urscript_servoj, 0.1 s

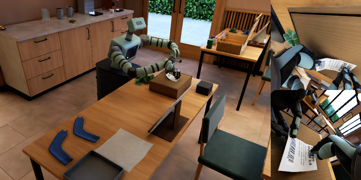R joints 83 42 -45 81 97 -68 9, 663 -38 109, 9 14 -99, 53 83 17, 0, tips 12 36 104, 18 42 105, 3 43 105. L joints 91 50 -63 96 -90 65 12, 579 -18 125, 52 -76 -39, 72 14 68, 0, tips 13 -35 104, 18 -41 105, 7 -43 105. Torso joints 114. Base. Camera 1295 -1673 968, -47 73 -50, 83 56 2
servoj([1.4407, 0.7379, -0.7903, 1.4188, 1.6948, -1.1937, 0.1612]) # right
rq_move(255) # right
set_thumb([0.012, 0.036, 0.104]) # right
set_index([0.018, 0.042, 0.105]) # right
set_middle([0.003, 0.043, 0.105]) # right
servoj([1.5811, 0.8784, -1.0966, 1.6802, -1.5780, 1.1345, 0.2178]) # left
rq_move(255) # left
set_thumb([0.013, -0.035, 0.104]) # left
set_index([0.018, -0.041, 0.105]) # left
set_middle([0.007, -0.043, 0.105]) # left
set_torso([0.114])
set_base([0.000, 0.000, 0.0000])

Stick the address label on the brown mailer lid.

set_thumb([0.013, 0.039, 0.103]) # right
set_index([0.018, 0.040, 0.105]) # right
set_middle([0.003, 0.042, 0.105]) # right
set_thumb([0.019, -0.066, 0.086]) # left
set_index([0.015, -0.018, 0.091]) # left
set_middle([0.004, -0.032, 0.098]) # left
set_base([0.000, 0.000, -0.0001])
